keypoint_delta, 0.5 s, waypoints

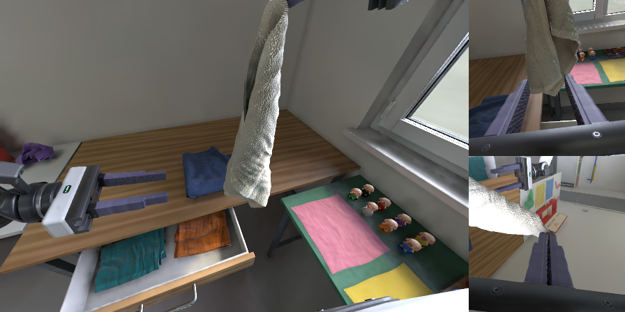R 73 -21 304, -93 38 -3, -38 -93 -1, 2. L -168 291 221, 90 24 36, 38 -1 -93, 56. Base. Head -12 42. Camera 1369, 0 67 74, 100 0 0

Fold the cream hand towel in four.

R500500500499496500502504500 L501500500502500497498500505 B498500373 E501500
